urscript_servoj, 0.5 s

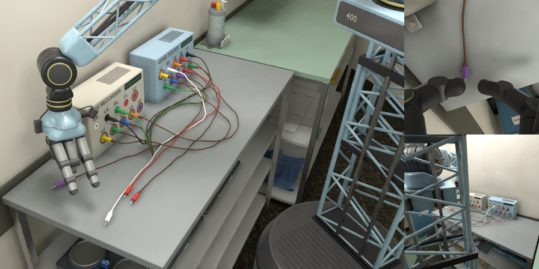R joints 31 85 33 49 -36 49 -103, 927 -240 65, 11 8 -99, -17 98 6, 16, tips 0 -21 157, 30 119 162, 0 19 160, -30 125 157. Torso joints 755. Base. Camera 1052 678 790, -42 -70 -57, -87 49 4
servoj([0.5326, 1.4868, 0.5804, 0.8616, -0.6306, 0.8514, -1.8033])
rq_move(228)
set_thumb([0.000, -0.021, 0.157])
set_index([0.030, 0.119, 0.162])
set_middle([0.000, 0.019, 0.160])
set_ring([-0.030, 0.125, 0.157])
set_torso([0.755])
set_base([0.000, 0.000, 0.0000])

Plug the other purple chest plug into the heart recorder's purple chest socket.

servoj([0.5268, 1.5260, 0.6028, 0.7775, -0.6269, 0.9001, -1.8917])
set_thumb([0.000, -0.021, 0.158])
set_index([0.030, 0.124, 0.157])
set_ring([-0.030, 0.126, 0.156])
set_base([0.000, 0.000, -0.0006])
